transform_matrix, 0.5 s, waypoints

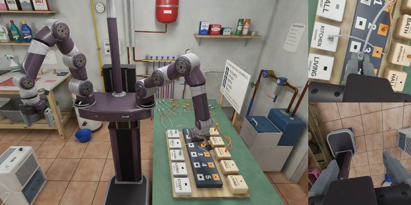R 285 -324 319, 0 0 -100, 0 -100 0, 94. L 237 480 159, -39 8 -92, -7 99 11, 12. Base. Camera 971 232 823, -88 0 -48, 0 100 1
right matrix: 1.000 0.000 0.001 0.285 0.000 -1.000 -0.001 -0.324 0.001 0.001 -1.000 0.319; gripper: 0.094
left matrix: -0.920 -0.069 -0.385 0.237 -0.106 0.991 0.076 0.480 0.377 0.111 -0.920 0.159; gripper: 0.012
base: 0.000 0.000 0.000

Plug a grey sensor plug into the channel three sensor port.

right matrix: 1.000 0.000 0.002 0.285 0.000 -1.000 -0.002 -0.324 0.002 0.002 -1.000 0.319
left matrix: -0.758 -0.014 -0.652 0.233 -0.014 1.000 -0.005 0.479 0.652 0.006 -0.758 0.128; gripper: 0.000
base: 0.001 0.000 0.000
